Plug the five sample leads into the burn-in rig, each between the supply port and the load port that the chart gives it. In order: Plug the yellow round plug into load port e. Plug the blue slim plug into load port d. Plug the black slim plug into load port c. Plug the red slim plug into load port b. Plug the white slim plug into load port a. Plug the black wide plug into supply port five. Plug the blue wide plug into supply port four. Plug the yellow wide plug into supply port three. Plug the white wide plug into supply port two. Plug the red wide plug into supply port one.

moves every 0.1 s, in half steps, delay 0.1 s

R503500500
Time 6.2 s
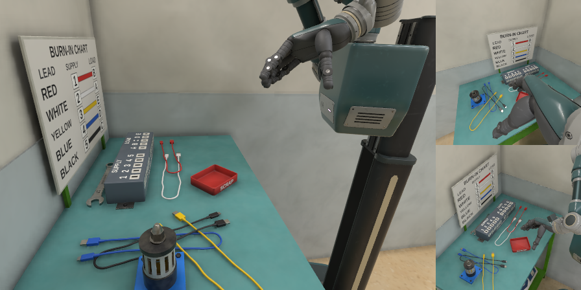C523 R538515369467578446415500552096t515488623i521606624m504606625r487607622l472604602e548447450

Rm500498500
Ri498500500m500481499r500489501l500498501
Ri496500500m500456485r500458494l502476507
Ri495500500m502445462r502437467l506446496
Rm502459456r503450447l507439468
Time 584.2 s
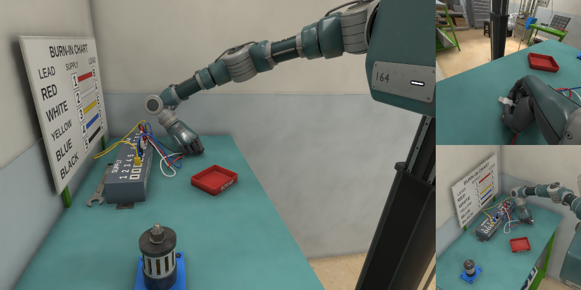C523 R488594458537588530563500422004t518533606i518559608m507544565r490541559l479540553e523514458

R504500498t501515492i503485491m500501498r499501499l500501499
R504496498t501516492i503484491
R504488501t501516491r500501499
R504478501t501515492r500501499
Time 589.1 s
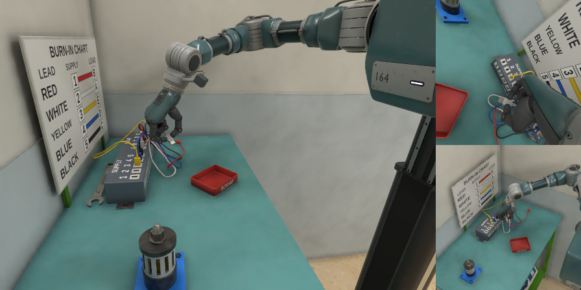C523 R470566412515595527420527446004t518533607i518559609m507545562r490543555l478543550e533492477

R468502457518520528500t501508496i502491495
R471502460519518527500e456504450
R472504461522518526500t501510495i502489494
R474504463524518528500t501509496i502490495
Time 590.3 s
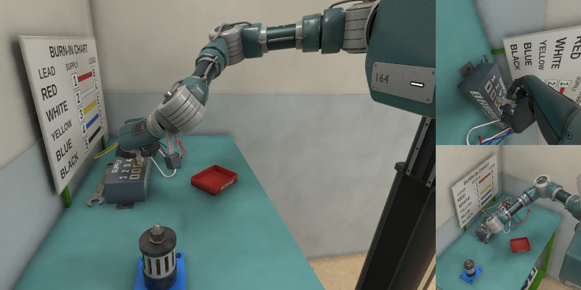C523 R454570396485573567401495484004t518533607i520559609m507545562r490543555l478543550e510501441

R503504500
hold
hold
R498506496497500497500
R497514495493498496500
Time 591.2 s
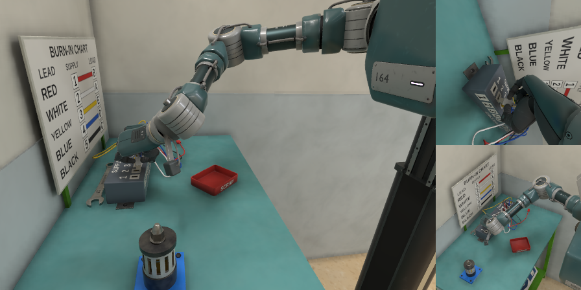C523 R454573396485575565402495483004t517533607i519559609m507545562r490543555l478543550e510502440

Rt502508496i502490494e500504497
R503502497t502510495i502488493
Rt503512494i502487492
Rt502513493i501485491
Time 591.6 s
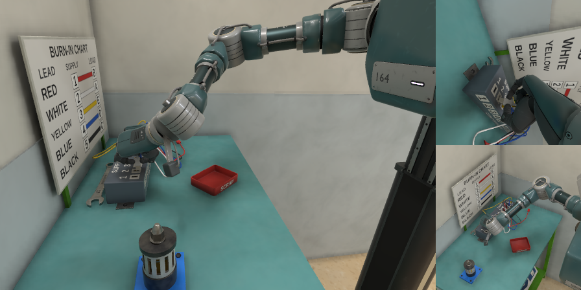C523 R453574396485575565402495483004t517533606i520559609m507545562r490543555l478543550e510502439

Rt503515493i501484490
Rt502516492i499483489
R503500500t503516491
R502496501
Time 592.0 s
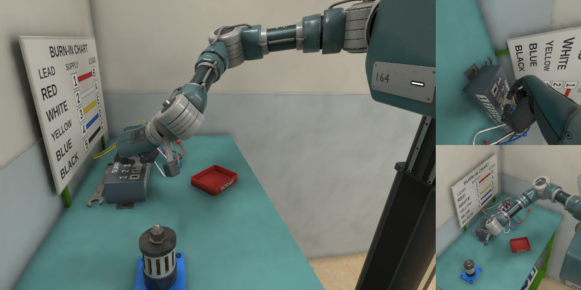C523 R454574395485575565402495483004t517533607i519559609m507545562r490543555l478543550e510502439

R500492500503502503500
R500490497507502504500t503513493i503486491
R501490493516500506500t501508496i501490494
R502496491524500509500i502491495
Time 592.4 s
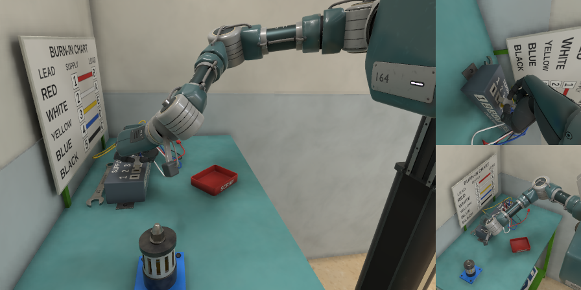C523 R453572396485572567401494484004t519533607i518558609m507545562r490543555l478543550e510502437

R502500491528500510500
R501502490531500510500
R501502490531502510500
R503502490529502512500
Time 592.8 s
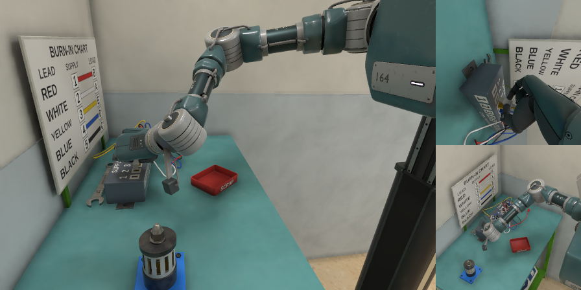C523 R453572395481558579402491482004t519533607i518558609m507545562r490543555l478543550e508504430

R504502493524500509500
R504502495516500506500
R504500495509500505500
hold
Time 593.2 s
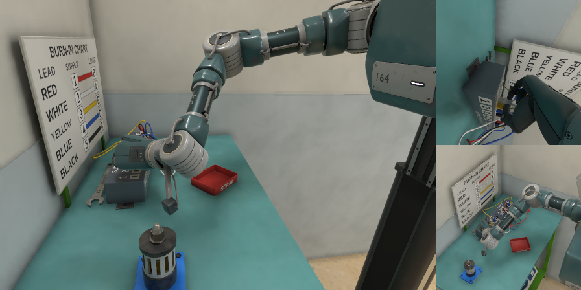C523 R453572394478543588403488481004t519533607i518558609m507545562r490543555l478543550e508507422

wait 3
R501500498
hold
hold
R503498500
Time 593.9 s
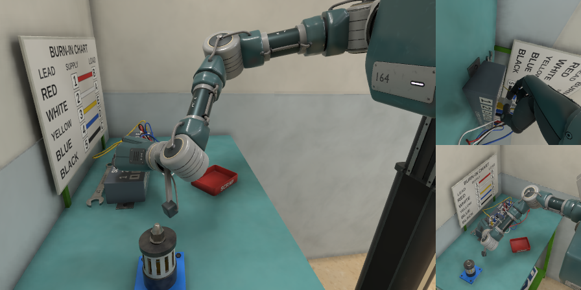C523 R453572393477541588403487481004t519533607i518558609m507545562r490543555l478543550e508508421

hold
hold
R501498498501500493500e498490499
R500496497502498486500e497486500
R500494497504498483500
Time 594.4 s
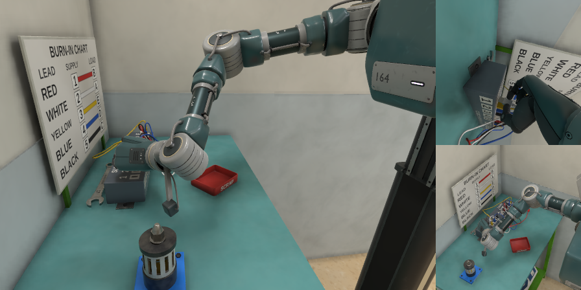C523 R452572394479542588402492481004t519533607i518558609m507545562r490543555l478543550e507506421

R501496498503498484500
R501498498502498486500
R501500498501500490500
hold
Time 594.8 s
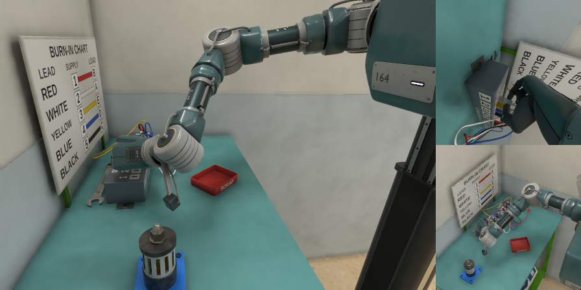C523 R452571394483542589402502480004t519533607i518558609m507545562r490543555l478543550e507505422

hold
hold
R504500498
R504502498
R503504500
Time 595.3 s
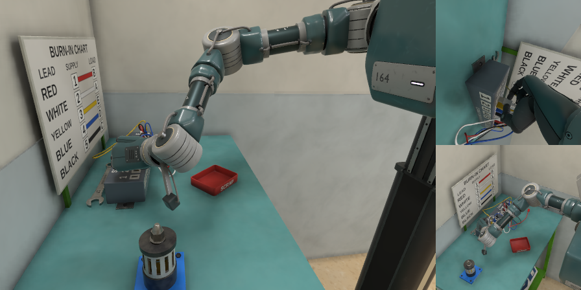C523 R452572394483543589402503480004t519533607i518558609m507545562r490543555l478543550e507505422

R501502498
R501502498
R503502497
R504504498
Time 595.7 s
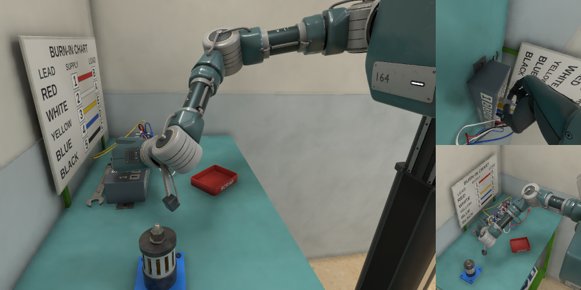C523 R452572394483542589402503480004t518533607i518559609m507545562r490543555l478543550e507505422

Rt500510495i502489494
R503504500t500511494i502488493
Rt501513493i503486491
Rt501514492i503485490
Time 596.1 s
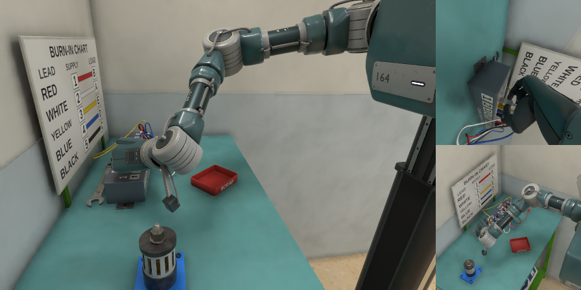C523 R452573393483543589402502480004t518533607i518559609m507545562r490543555l478543550e507506421

Rt502516491i504484489
Rt502517491i504483489
Ri503483489
hold
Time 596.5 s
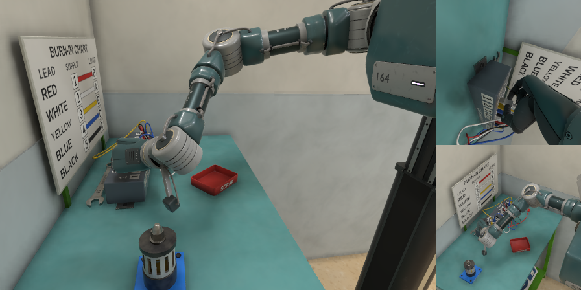C523 R452573393483543589402502480004t517533607i518559609m507545562r490543555l478543550e507506421

R503498500
R503494500
R503492500
Rt501513493i503486492
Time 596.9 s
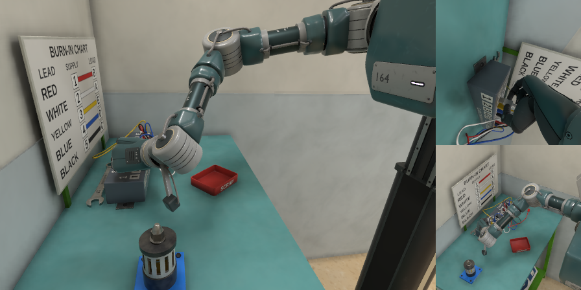C523 R452572394483543589402503480004t518533607i518559609m507545562r490543555l478543550e507506422

R503496497t501508496i502491495
R503500497
R503502497
hold
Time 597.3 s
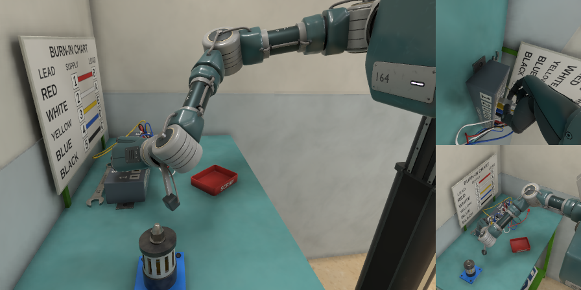C523 R452572393483543589402503480004t518533607i519559609m507545562r490543555l478543550e507505422

R503502497
R503504497
hold
R503504500t501509495i502490494
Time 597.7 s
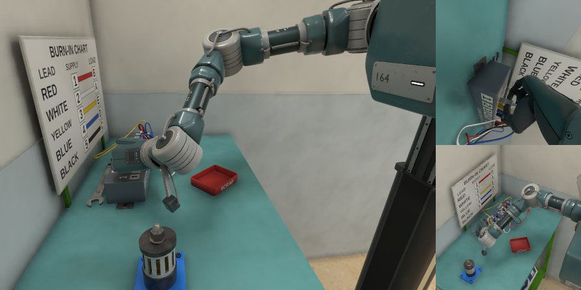C523 R452572393483542589402503480004t518533607i519559609m507545562r490543555l478543550e507506421

Rt501510494i502489493
Rt501512493i502487492
Rt502514493i502486491
Rt502515492i502484490
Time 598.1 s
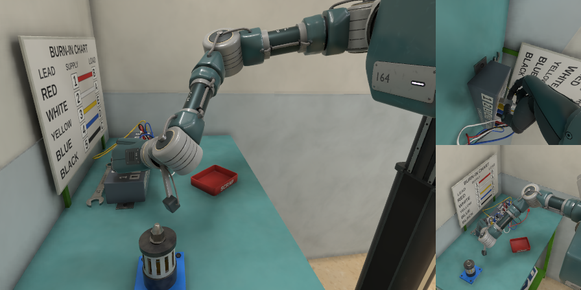C523 R452573393483543589402503480004t517533607i518559609m507545562r490543555l478543550e507506421

Rt503517491i504483489
Ri504483489
hold
R503498500
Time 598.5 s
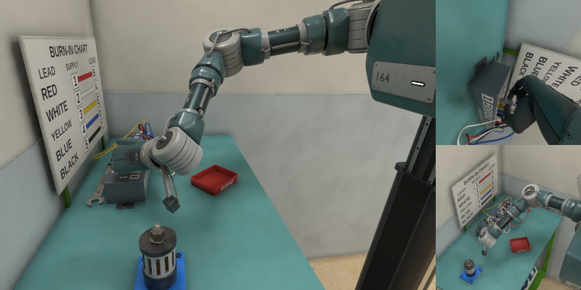C523 R452573393483543589402503480004t517533607i518559609m507545562r490543555l478543550e507506421

R503496500
R501496498
R501494498t502513493i503487492
R501496498t501508496i502491495
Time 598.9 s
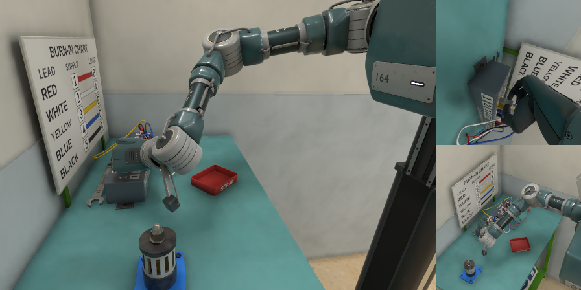C523 R452572393483543589402503480004t518533607i519559609m507545562r490543555l478543550e507506421

hold
hold
hold
hold
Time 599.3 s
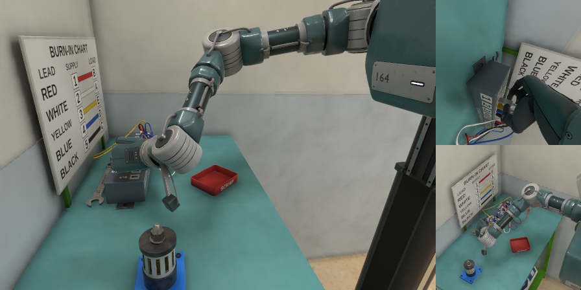C523 R452572393483543589402503480004t518533607i519558609m507545562r490543555l478543550e507506422

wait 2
R501498498
R500498497
hold
R501500498
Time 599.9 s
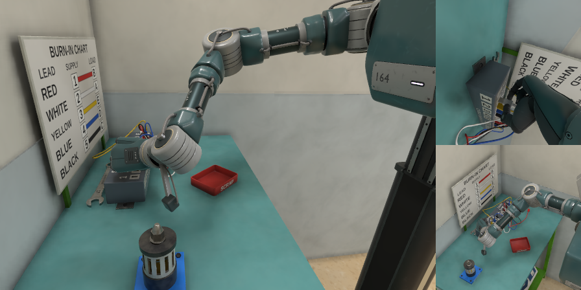C523 R452572393483543589402503480004t518533607i519558609m507545562r490543555l478543550e507506421

R503502500
R503502500
R501502498
R503504497
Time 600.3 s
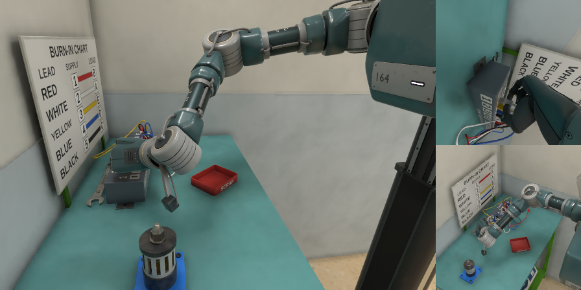C523 R452573393483543589402503480004t518533607i519558609m507545562r490543555l478543550e507506421

Rt501509495
Rt501511494i502489494
Rt501513493i502487492
Rt502514492i502486491
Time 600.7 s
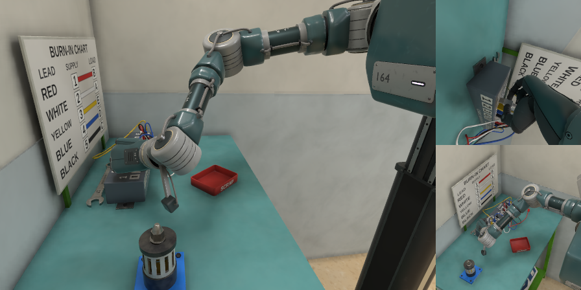C523 R452573393483543589402502480004t517533607i519558609m507545562r490543555l478543550e507506421

Rt503516491i503485490
Rt503517490i503483489
hold
R503502500
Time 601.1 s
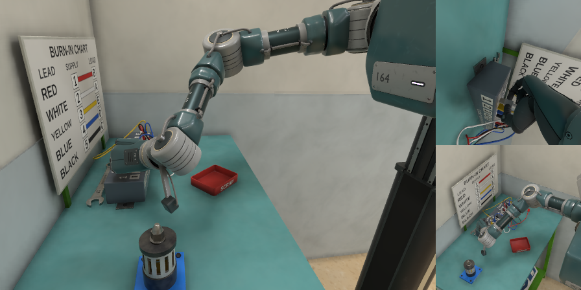C523 R452573393483543589402503480004t517533607i518559609m507545562r490543555l478543550e507506421

hold
hold
R503500500
hold
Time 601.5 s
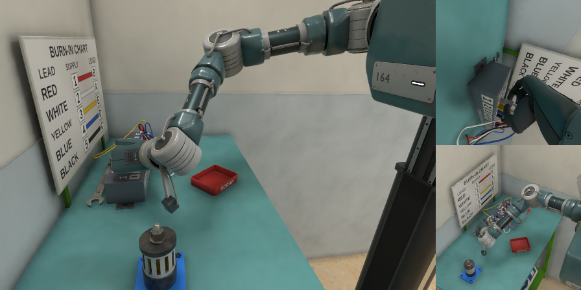C523 R452573393483543589402503480004t517533607i518559609m507545562r490543555l478543550e507506421

R504500501
hold
hold
hold
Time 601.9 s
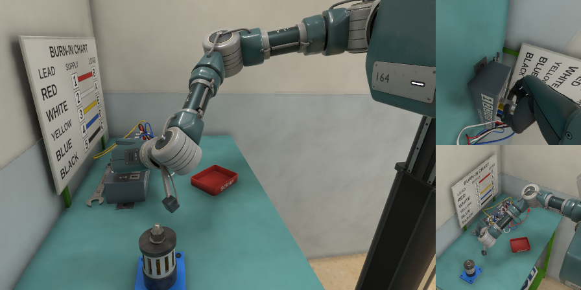C523 R452573393483543589402503480004t518533607i518559609m507545562r490543555l478543550e507506421

hold
R503500503
hold
hold
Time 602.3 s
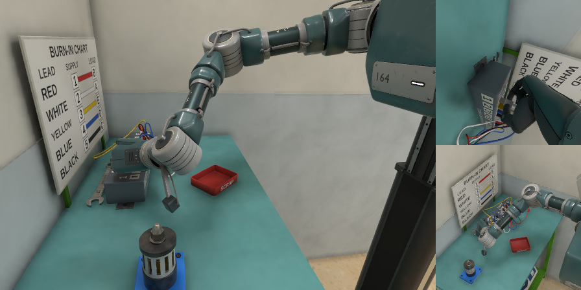C523 R452573393483543589402503480004t518533607i518559609m507545562r490543555l478543550e507506422

hold
hold
hold
hold
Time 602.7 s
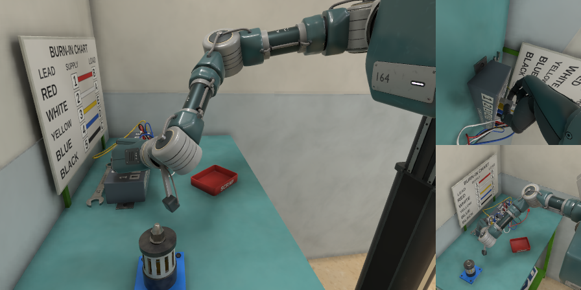C523 R452573394483543589402503480004t518533607i518558609m507545562r490543555l478543550e507506422

hold
hold
hold
hold
